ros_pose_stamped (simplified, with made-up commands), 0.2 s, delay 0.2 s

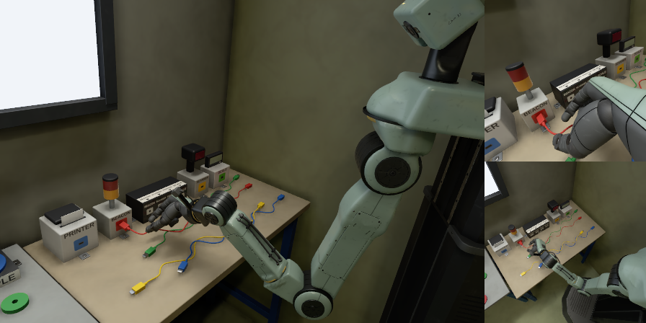R 644 -64 81, 72 19 -67, 27 -96 1, 14, tips 20 33 149, 21 79 150, 8 52 89, -14 49 80. Base. Camera 283 722 666, 14 -91 -40, -98 -19 10
pose: {position: {x: 0.6442, y: -0.0643, z: 0.0809}, orientation: {x: -0.904, y: -0.127, z: -0.405, w: 0.049}}
gripper: {position: 0.0140}
thumb: {thumb_x: 0.0197, thumb_y: 0.0327, thumb_z: 0.1486}
index: {index_x: 0.0206, index_y: 0.0794, index_z: 0.1500}
middle: {middle_x: 0.0078, middle_y: 0.0523, middle_z: 0.0895}
ring: {ring_x: -0.0135, ring_y: 0.0486, ring_z: 0.0798}
base: {forward: 0.0000, left: 0.0000, turn_left: 0.000}

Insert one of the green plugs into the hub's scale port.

pose: {position: {x: 0.6390, y: -0.0749, z: 0.0736}, orientation: {x: -0.876, y: -0.260, z: -0.392, w: 0.108}}
gripper: {position: 0.0135}
thumb: {thumb_x: 0.0197, thumb_y: 0.0329, thumb_z: 0.1486}
index: {index_x: 0.0196, index_y: 0.0793, index_z: 0.1497}
middle: {middle_x: 0.0082, middle_y: 0.0525, middle_z: 0.0897}
ring: {ring_x: -0.0135, ring_y: 0.0488, ring_z: 0.0796}
base: {forward: 0.0002, left: 0.0000, turn_left: 0.000}
